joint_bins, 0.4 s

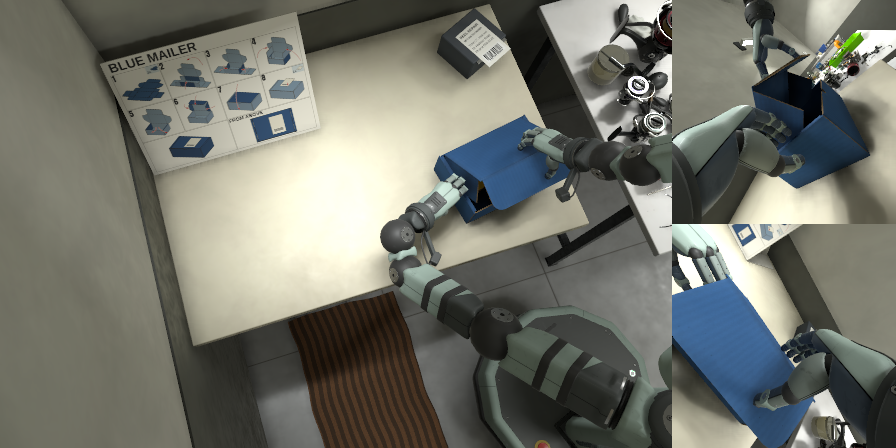R joints 131 -8 34 100 34 5 13, 550 -25 173, 2 -1 -100, 100 -1 2, 69, tips 12 -1 105, 17 80 105, 3 80 105, -11 80 102. L joints 69 23 57 23 -53 -67 -66, 600 135 92, 8 -57 -82, -12 81 -57, 30, tips 12 -18 104, 17 -61 106, 3 -61 105, -11 -62 102. Torso joints 759. Base. Camera 413 586 1291, 23 -16 -96, -59 -81 -1

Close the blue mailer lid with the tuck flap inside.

127 128 127 126 127 127 127 211 128 128 128 128 128 128 128 128 128 128 128 128 119 122 146 119 155 117 98 96 128 128 128 128 128 128 128 128 128 128 128 128 128 128 128 128
